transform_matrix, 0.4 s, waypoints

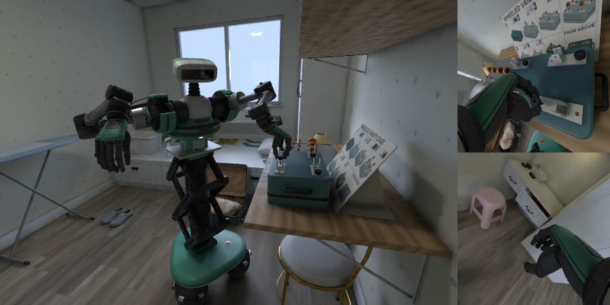R 423 -490 1116, 1 1 -100, 82 -57 0, 42, tips 15 18 125, 21 75 125, 4 76 125, -12 76 122, -28 78 109. L 554 87 1034, -1 -1 -100, -25 -97 1, 18, tips 14 -28 124, 23 -60 125, 6 -62 126, -10 -43 56, -22 -42 51. Base. Camera 1103 -626 1336, -75 59 -30, 63 78 -4
right matrix: 0.570 0.821 0.008 0.423 0.821 -0.570 0.008 -0.490 0.011 0.002 -1.000 1.116; gripper: 0.042; thumb: 0.015 0.018 0.125; index: 0.021 0.075 0.125; middle: 0.004 0.076 0.125; ring: -0.012 0.076 0.122; little: -0.028 0.078 0.109
left matrix: 0.969 -0.245 -0.012 0.554 -0.245 -0.969 -0.007 0.087 -0.010 0.009 -1.000 1.034; gripper: 0.018; thumb: 0.014 -0.028 0.124; index: 0.023 -0.060 0.125; middle: 0.006 -0.062 0.126; ring: -0.010 -0.043 0.056; little: -0.022 -0.042 0.051
base: 0.000 0.000 0.000

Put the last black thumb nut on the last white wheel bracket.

right matrix: 0.570 0.822 0.008 0.423 0.821 -0.570 0.008 -0.490 0.011 0.002 -1.000 1.116; thumb: 0.015 0.019 0.124
left matrix: 0.969 -0.245 -0.012 0.555 -0.245 -0.969 -0.003 0.087 -0.011 0.006 -1.000 1.025; gripper: 0.003; thumb: 0.014 -0.038 0.122; index: 0.023 -0.055 0.124; middle: 0.007 -0.057 0.123; ring: -0.011 -0.043 0.055; little: -0.021 -0.041 0.052
